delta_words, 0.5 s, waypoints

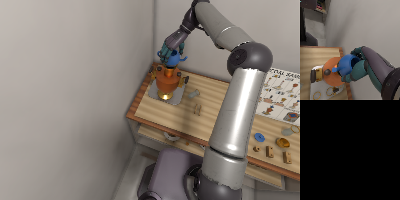R 117 502 550, -1 100 1, -86 0 -52, 81, tips 15 -1 125, 21 94 125, 4 97 125, -12 95 122, -27 93 108. Base. Camera 858, 0 86 51, 100 0 0

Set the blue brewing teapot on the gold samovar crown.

R down 14 cw 1 close 15t500531499i499483501m501490500r501495500l500500500 B500499500
